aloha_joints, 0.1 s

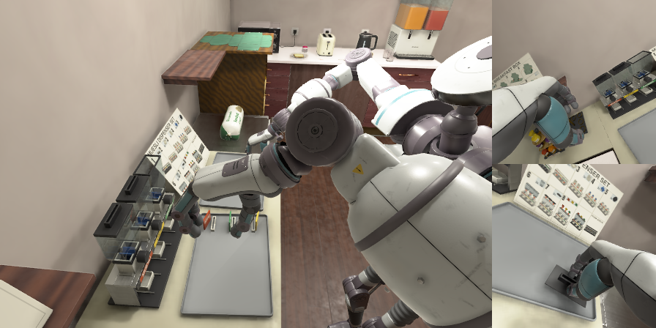R joints 74 105 -84 124 -138 44 -109, 465 -602 59, 0 -1 -100, 91 -42 1, 12, tips 21 43 154, 33 76 155, 9 75 155. L joints 126 54 -80 109 76 -77 46, 716 186 491, 16 -3 -99, -97 20 -16, 50, tips 21 -23 153, 34 -93 154, 9 -93 154. Torso joints 518. Base. Camera 727 517 867, -15 -79 -59, -98 18 1
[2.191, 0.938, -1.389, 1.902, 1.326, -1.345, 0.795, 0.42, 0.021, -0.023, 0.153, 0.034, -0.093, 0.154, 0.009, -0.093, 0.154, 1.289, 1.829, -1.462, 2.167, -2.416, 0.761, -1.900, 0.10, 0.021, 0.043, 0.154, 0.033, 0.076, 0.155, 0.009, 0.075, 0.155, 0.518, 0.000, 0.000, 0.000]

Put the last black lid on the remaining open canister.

[2.190, 0.937, -1.389, 1.900, 1.325, -1.343, 0.793, 0.42, 0.021, -0.023, 0.153, 0.034, -0.093, 0.154, 0.009, -0.093, 0.154, 1.309, 1.801, -1.378, 2.219, -2.360, 0.870, -1.921, 0.00, 0.023, 0.063, 0.147, 0.032, 0.064, 0.151, 0.008, 0.063, 0.150, 0.518, 0.000, 0.000, 0.000]
